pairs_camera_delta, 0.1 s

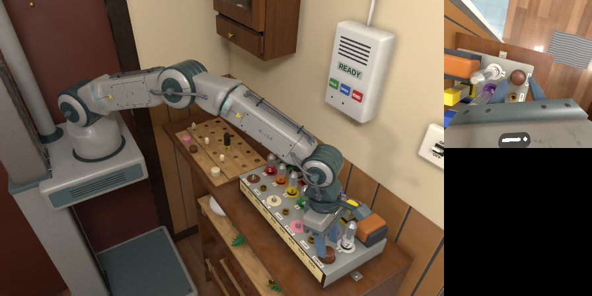R 247 226 782, 20 86 48, -68 47 -56, 45. Base. Camera 776, -5 -79 -61

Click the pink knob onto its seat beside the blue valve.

position x=-26 y=-31 z=+26 rotation rx=+0.4 ry=-2.9 rz=-1.5 | base forward=+0 left=+0 turn_left=+0.0
